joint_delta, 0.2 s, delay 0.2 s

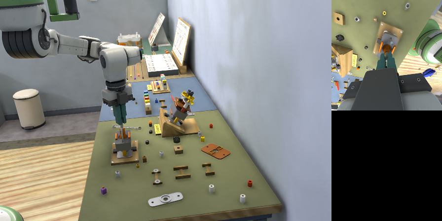R joints -75 74 100 138 -72 -95 -4, 579 25 140, 0 0 -100, -86 -50 0, 9. Torso joints 435. Base. Camera 658 -991 608, 8 91 -40, 99 -11 -6

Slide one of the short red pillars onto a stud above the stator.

R502503493502493497498515 B500500500
